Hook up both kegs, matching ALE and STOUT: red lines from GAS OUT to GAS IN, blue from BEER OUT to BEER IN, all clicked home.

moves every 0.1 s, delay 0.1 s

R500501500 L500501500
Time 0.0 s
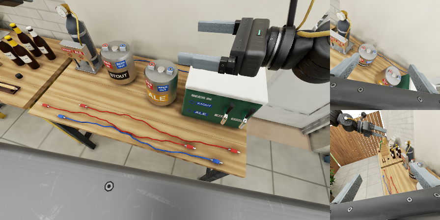C560 R508550319410517541542504591110e628561290 L422545362523553582595471492110e357497269

R500499500 L500499500
R500493500e500491500 L500492500e500491500
R500484500e500482500 L500484499e500482500
R500476499e500475500 L500477499e500476499
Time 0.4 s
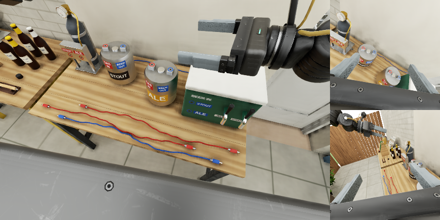C560 R507550319410517541542504591110e628562290 L422544362523552582595471492110e357498269

R500473499e500471501 L500473499e501475497
R500474499e500472501 L500473500e502475497
R500478500e500476500 L500477500e501477499
R500481500e500479500 L500482500e500479501
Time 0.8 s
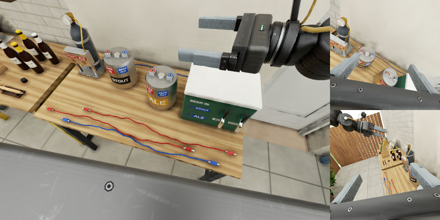C560 R508548319410517541542504591110e628560290 L422543362523552582595471492110e357497269

R500479501e500478500 L500480500e500478500
R500480500e500478500 L500480500e500478500
R500484499e500482499 L500483500e499480502
R500491499e500490499 L500491500e499486503
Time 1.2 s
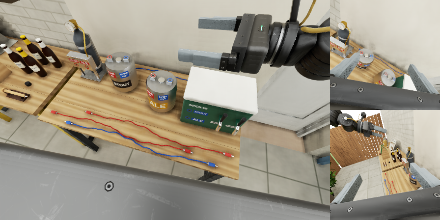C560 R507548319410517541542504591110e628560290 L422543362523553582595471492110e357497268

Re500497500
hold
hold
hold
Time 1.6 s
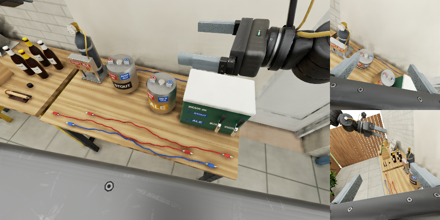C560 R507550319410517541542504591110e628561290 L422545362523553582595471492110e357497269

hold
B500500501
B500500506
B500500514
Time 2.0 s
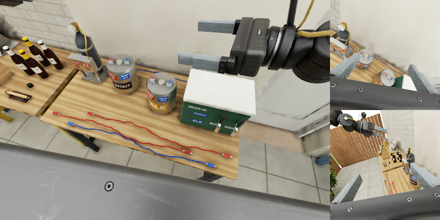C560 R507550319410517541542504591110e628561290 L422545362523553582595471492110e357497270

L500501500 B500500523
L499501499 B500500532
R498501500 L498501499 B500500541
B500500548
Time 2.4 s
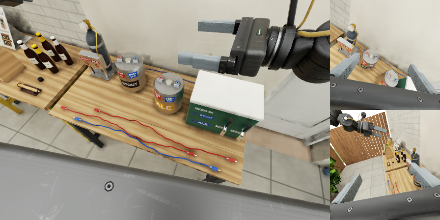C560 R507550319410517541542504591110e629561288 L422545362523553582596472492110e357496271

L498501499 B500500555
B500500562
B500500568
R499501499 B500500573
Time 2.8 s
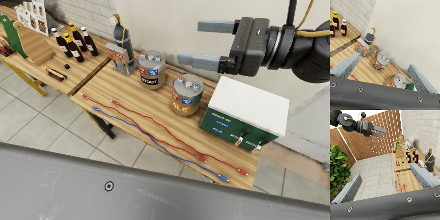C560 R507550319410517541542504591110e629561286 L422545362523553582595471492110e358497272

B500500576
B500500581
L499501499 B500500583
B500500584
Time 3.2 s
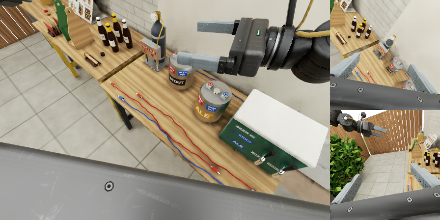C560 R507550319410517541542504591110e630561286 L422545361523553582595471492110e358497273

B500500584
B500500584
B500500583
B500500580
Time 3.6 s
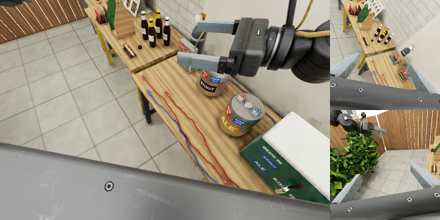C560 R507550319410517541542504591110e630561286 L422545361523553582595471492110e358497273

B500500577
B500500573
B500500567
B500500561
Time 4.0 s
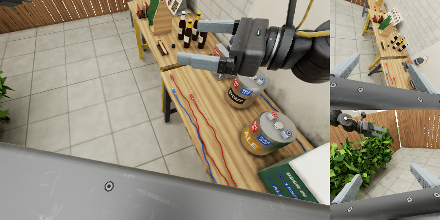C560 R507550319410517541542504591110e630561287 L422545361523553582595471492110e358497272

L501500500 B500500554
B500500547
L502501500 B500500539
L502501500 B500500531
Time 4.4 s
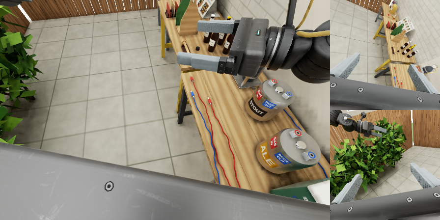C560 R507550319410517541542504591110e629561288 L422545362523552582595471492110e357497271

R502501500 B500500522
B500500513
R502501500 L502501501 B501500505
B508500500
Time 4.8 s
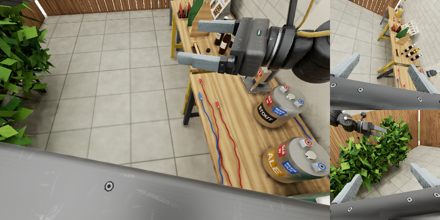C560 R507550319410517541542504591110e628561290 L422545362523552582595471492110e357497269

B520500499
L501502503 B532500500
B543500500
B553500500
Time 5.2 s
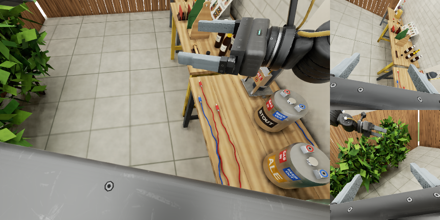C559 R508550319410517541542503591110e628561290 L422544362523552582595471492110e357497269

B560500500
B564500500
B566500500
B565500501
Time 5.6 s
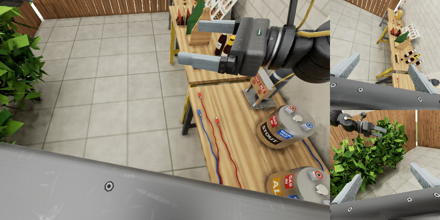C560 R508550319410517541542504591110e627561287 L422545362523553582595471492110e356497266

B563500501
B557500501
B550500500
B539500500
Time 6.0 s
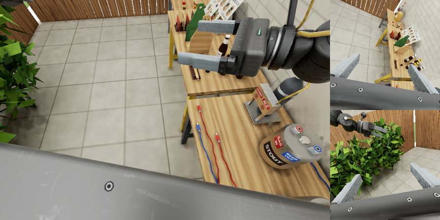C560 R507550319410517541542504591110e627561286 L422545362523553582595471492110e356496266

B527500500
B515500500
B504500498
B500500492
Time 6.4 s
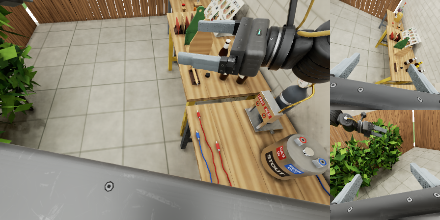C560 R507550319410517541542504591110e628561289 L422545362523553582595471492110e357496268

B499500483
B500500474
R503502503 L503502504 B500500465
B500500457
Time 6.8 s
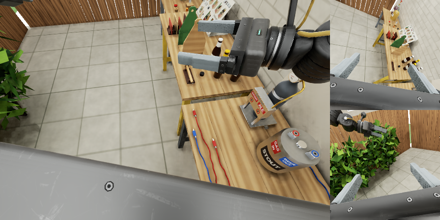C560 R508550319410517541542504591110e628561292 L422545362523552582595471492110e357497268

B500500449
L502500498 B500500442
B500500435
R501501499 B500500431
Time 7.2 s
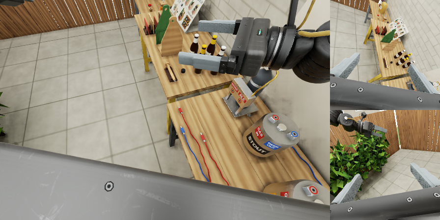C560 R508550319410517541542504591110e627561293 L423545362523553582595471492110e356496266

B500500426
B500500421
L501501500 B500500419
B500500416
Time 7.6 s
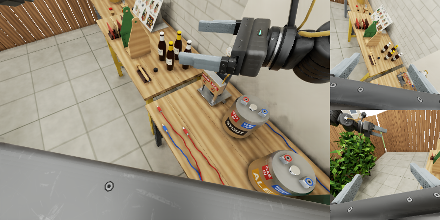C560 R508550319410517541542504591110e626561294 L423545362523553582595471492110e356496265

B500500416
B500500416
B500500417
B500500419
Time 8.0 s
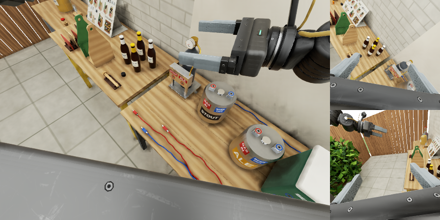C560 R508550319410517541542504591110e626561294 L423545362523553582595471492110e356496266

B500500422
B500500425
B500500431
B500500436
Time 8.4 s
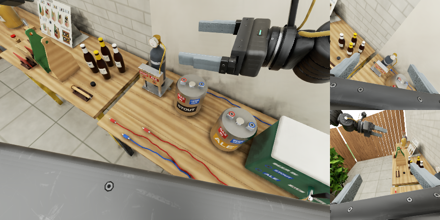C560 R508550319410517541542504591110e626561293 L423545362523553582595471492110e356496266

B500500444
B500500450
L498501499 B500500457
B500500467
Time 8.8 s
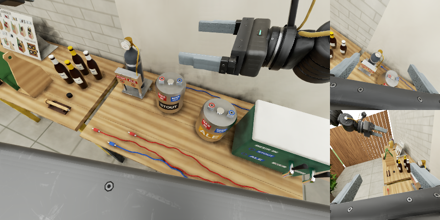C560 R508550319410517541542504591110e627561292 L423545362523553582595471492110e357496268

B500500475
B500500484
R498501500 L498501499
hold
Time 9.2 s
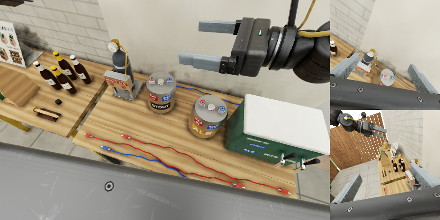C560 R508550319410517541542504591110e628561290 L423545362523553582596472492110e357496269

hold
L499501500
hold
hold
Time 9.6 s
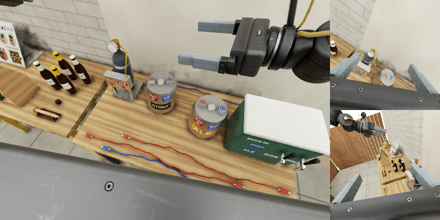C560 R508550319410517541542504591110e628561290 L422545362523553582595471492110e357496269

R501501500500500500460 L501506500500501497460
R500502500499500500460 L501512500501503495460
R500505500495501501460 L500520500501504492460
R501507500491501502500 L500525500500505490460
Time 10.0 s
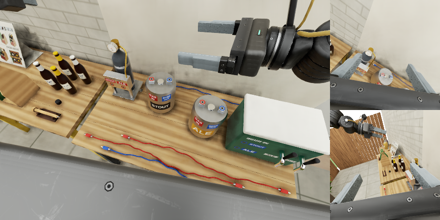C560 R508550319410518541542505591102e628561290 L422548362527551582594467489094e354501270

R504511500486502503460 L501531499500505489460
R507513500482503504460 L502534498499504490463
R509516500480504504467 L503536497498503492500
R510517499480504502500 L504536497498502494500
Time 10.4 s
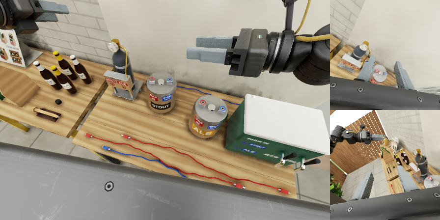C560 R510554319411522540544526586047e630562288 L423560361539547579587454484037e345522272

R511519499481505501500 L504537497498501494500
R511520498481505500500 L503537497497500495500
R512524498480505499500 L502537496497500496500
R514526498480505498500 L502537495497499497500
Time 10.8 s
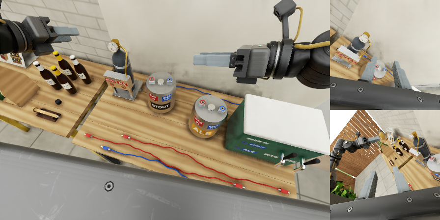C560 R514562318413531538549549572036e633561285 L424575360544546577583447485036e340542274

R517529497481506497500 L504537495496499497500
R519531495481506496500 L504537495496499497500
R521534494482506494500 L504536495496498498500e502535500
R522536494482506493500 L504537494496498498500
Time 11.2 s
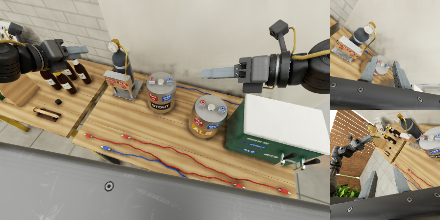C560 R521574317418545535557564552036e636560281 L426590358545548575581442489036e340556274

R524539493483506492500 L504536495496498499500
R527542492483507491500e508497488 L504538494496497499500
R530544490484508490500 L505537494496496499500
R532544489485508489500 L505537492495496500500
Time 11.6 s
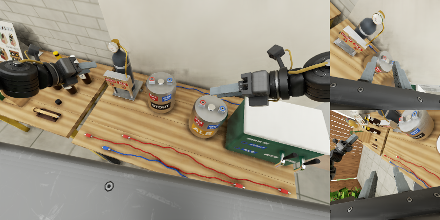C560 R531590314427561529568567529036e639561275 L428605356543552574580440495036e342571273

R534547487486508488500 L505537492495496500500
R536548487487509487500 L505536493495496500500
R537549486488510486500 L506538492494496500500
R537549485489510485500 L506536492495495501500
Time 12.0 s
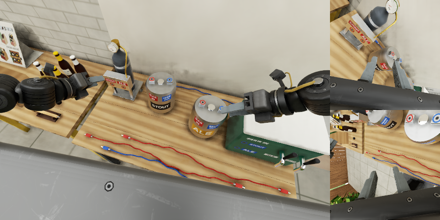C560 R545609308442578524581559507036e642562270 L430620353539557572580440504036e346585272

R538549484491510485500 L506536492495494501500
R539547483493511485500 L506536492494494501500
R540546482494511485500e502505493 L506537491494494502500
R540546481495512485500e501501495 L506537490494493502500
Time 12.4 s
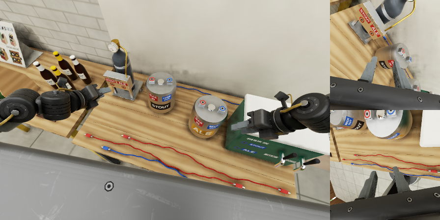C560 R561629302462590520591541488036e643566267 L432635350533563570580442515036e351598270

R539544482496513485500e501499498 L506536490494493502500
R539543481497513485500e500501499 L507536490493492502500
R539541481498514485500e497503502 L507537490493491502500
R538539481499515485500e497508504 L507535490493491503500
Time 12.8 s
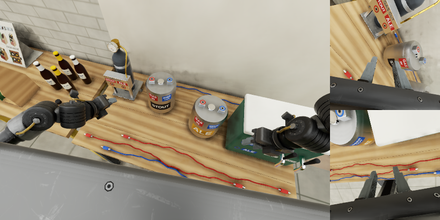C560 R577647294486597520593520469036e645567264 L435649346523570567579446529036e359610267

R537538481500515485500e495510507 L507535489493491503500
R536536481500515486500e494513506 L506533490493490503500
R534533481501515487500e493512508 L506532489493490503500
R533531482502516487500e492512513 L506528491494491504500
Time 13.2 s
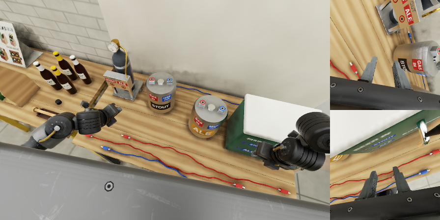C560 R592662286509598520586502449036e643571266 L437663342512578562576453544036e369622263

R531529483503516488500e488515513 L505525491494491504500
R529528483503517489500e487519512 L504523492494491503500
R527526484503517490500 L504523492494491503500
R526524484504517490500e483518517 L505522492494491503500
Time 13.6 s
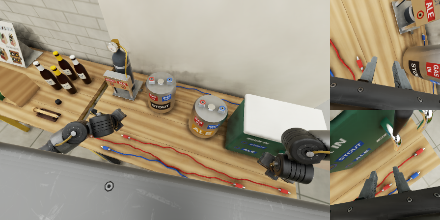C560 R605673278530594519571491430036e639577269 L440672338500583556572461558036e375627263

R525522485504517490500e480517521 L504522492494490504500
R523521487505517491500e480518518 L504521491494490504500
R522520486505518492500e481518514 L504520492494490504500
R521519486505518492500e480517515 L504518492494490503500
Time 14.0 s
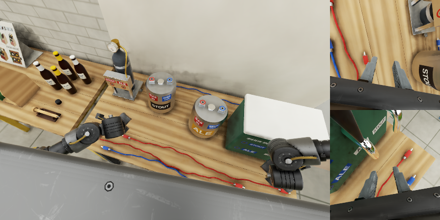C560 R615682272546588515551488415036e633585276 L441681335488587548565470570036e381630268

R520517487506518492500e483517512 L503517492494490503500
R518516488506518493500 L502516493494490504500
R516515488507519494500 L502515493494489504500
R514514490506517495500 L502512494495490504500
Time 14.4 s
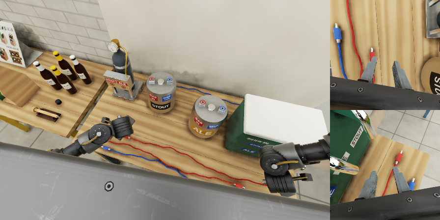C560 R622688267557581509526492404036e626592279 L442688332477590538555480581036e390635268

R509509494504511497500 L501508496497494503500
hold
hold
hold
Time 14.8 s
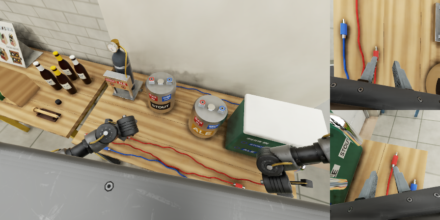C560 R625691265561579505513496401036e625596278 L443690330472590533550485585036e394637268

hold
hold
R501502499 L500502501
hold
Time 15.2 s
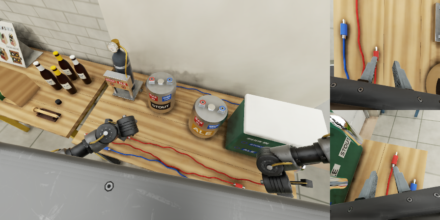C560 R625691265561579505513496401036e625596278 L443690330472590533550485585036e395637268

hold
hold
R505506497503507498500 L501506497497495501500
R510510493506515497500 L501510495495491503500
R512513491508518497500 L502513494495489504500
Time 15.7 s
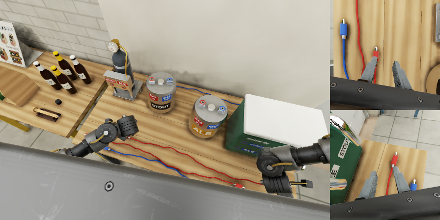C560 R626692264562578504510497401036e625597277 L443691331471591531548486587036e396638268

R513514491508518497500 L501513496495490504500
R512514492507515498500 L500514496496492503500
R509513495506511499500 L499512497497494503500
R505508497 L499508498
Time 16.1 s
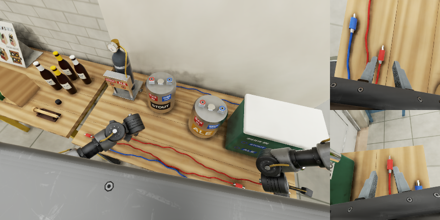C560 R631697261565576497485508401036e625600273 L443696328463591520536495593036e403640269

R502504499501502500500
hold
hold
hold
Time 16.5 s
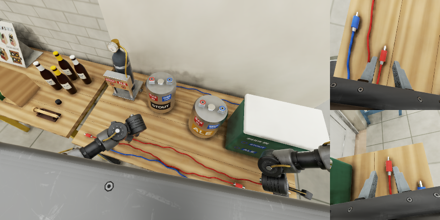C560 R633699260566575495480511403036e626600272 L443698328461590517533496594036e404640270

R505511496 L496513501501499503500
R510521493500500499500 L493524501502499506500
R512524493e504509485 L491528502502500506500
R510520497500499500500e506507484 L492525502501500504500
